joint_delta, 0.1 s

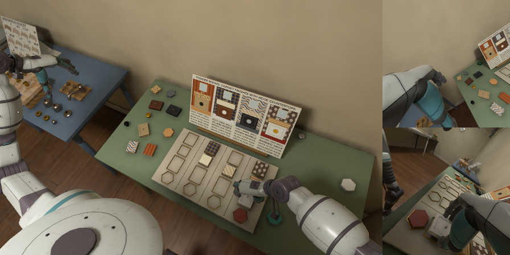R joints 91 63 -102 122 94 -41 -41, 473 -153 68, 0 0 -100, 0 100 0, 52, tips 21 22 153, 33 94 154, 9 94 154. L joints 12 68 55 109 78 -106 1, 438 673 484, 0 0 -100, -100 0 0, 119, tips 21 14 152, 34 -129 154, 9 -130 154. Torso joints 521. Base. Camera 160 -197 1143, 41 35 -84, 49 -86 -13

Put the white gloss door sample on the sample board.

R493499499495498504495485t502530493i499485497m500486496 Lt500500500i499500500m500500500 B500500500
